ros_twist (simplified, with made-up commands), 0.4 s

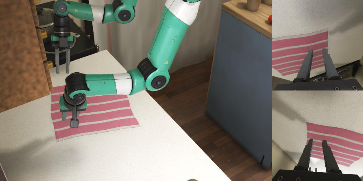R 362 -135 82, 16 43 -89, -98 0 -18, 27. L 369 135 83, 16 -42 -89, 98 0 17, 27. Base. Camera 368 1038 966, -19 -73 -66, -96 26 -1

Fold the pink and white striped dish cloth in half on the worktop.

right_twist: {linear: {x: 0.000, y: 0.000, z: 0.000}, angular: {x: 0.00, y: 0.00, z: 0.00}}
right_gripper: {position: 0.027}
left_twist: {linear: {x: 0.000, y: 0.000, z: 0.000}, angular: {x: 0.00, y: 0.00, z: 0.00}}
left_gripper: {position: 0.027}
cmd_vel: {linear: {x: 0.084, y: 0.022}, angular: {z: 0.007}}
